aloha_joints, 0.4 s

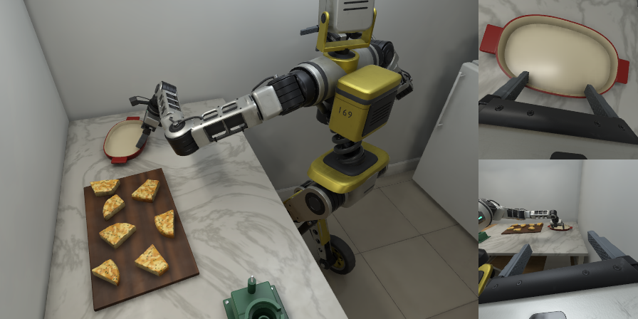R joints -10 48 35 134 -51 66 -51, 314 -199 289, 31 95 -7, 94 -30 17, 110. L joints 49 59 -53 90 -142 83 80, 521 459 27, 32 43 -84, 81 -59 0, 109. Torso joints 356. Base. Camera -504 843 760, 59 -50 -64, -64 -77 0
[0.856, 1.032, -0.929, 1.568, -2.473, 1.457, 1.397, 1.00, -0.168, 0.836, 0.610, 2.345, -0.897, 1.152, -0.884, 1.00, 0.356, 0.000, 0.000, 0.000]

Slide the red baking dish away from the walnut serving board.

[0.795, 1.067, -0.945, 1.812, -2.485, 1.508, 1.473, 1.00, -0.168, 0.836, 0.611, 2.345, -0.897, 1.152, -0.884, 1.00, 0.356, 0.000, 0.000, 0.000]
